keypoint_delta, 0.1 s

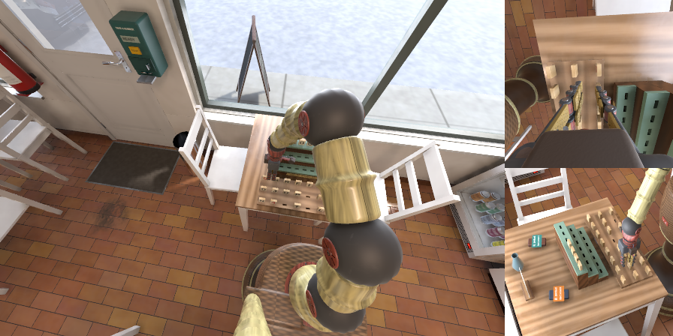R 105 878 472, 0 100 -1, 17 1 99, 26. Base. Camera 1756, 0 86 50, 100 0 0

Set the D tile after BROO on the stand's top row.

R473532476498499500498500500 B500500500
